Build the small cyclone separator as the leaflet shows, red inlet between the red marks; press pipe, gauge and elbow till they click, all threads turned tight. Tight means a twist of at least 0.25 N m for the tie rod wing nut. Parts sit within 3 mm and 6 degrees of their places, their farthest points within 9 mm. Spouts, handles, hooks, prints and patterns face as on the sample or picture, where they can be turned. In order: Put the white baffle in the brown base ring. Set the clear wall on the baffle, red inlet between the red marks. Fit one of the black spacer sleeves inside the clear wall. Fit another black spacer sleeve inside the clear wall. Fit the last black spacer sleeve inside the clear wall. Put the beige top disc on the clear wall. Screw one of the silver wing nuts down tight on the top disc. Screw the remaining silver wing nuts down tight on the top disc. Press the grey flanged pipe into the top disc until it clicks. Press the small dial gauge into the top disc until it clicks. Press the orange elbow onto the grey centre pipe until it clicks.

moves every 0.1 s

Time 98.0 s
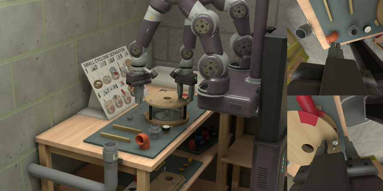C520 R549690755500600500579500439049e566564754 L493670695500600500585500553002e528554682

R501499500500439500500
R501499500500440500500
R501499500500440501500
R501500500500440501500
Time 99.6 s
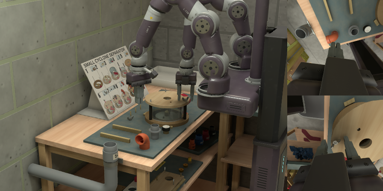C520 R549690755500600500400500509049e565564754 L493670695500600500585500553002e528554682

R501499500500440500500
R501499500500440500500
R501499500500440501500
R501500500500440501500
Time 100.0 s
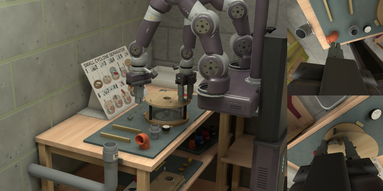C520 R549690756500600500431500427049e565564754 L493670695500600500585500553002e528554682

R501500500501442500500
R501499500501460500500
R501499500500484500500
hold
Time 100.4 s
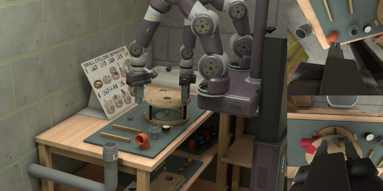C520 R549690756500600500472500404049e565564754 L493670695500600500585500553002e528554682

hold
R501499500500501501460
R501499499500500501460
R501499499500500500460
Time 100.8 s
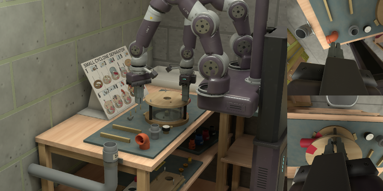C520 R549690755500600500472500404012e566564754 L493670695500600500585500553002e528554682

R501499500500500500487
R501499500500502500500
R501499500500519500500
R501499500500540500500
